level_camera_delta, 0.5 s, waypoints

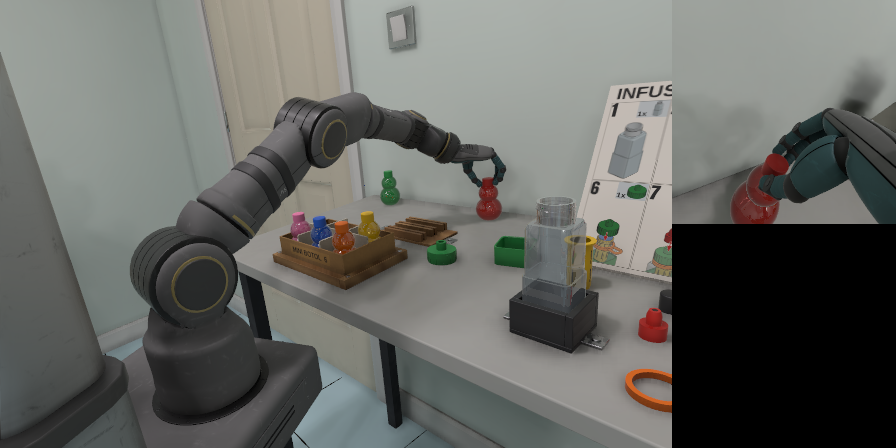R 305 224 916, 36 88 32, 91 -26 -32, 21, tips 13 21 105, 18 56 105, 3 53 106. Base. Camera 314, -4 29 95, 99 13 0

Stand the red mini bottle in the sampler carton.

R500470500500500500482t501514496i499491498m500497498
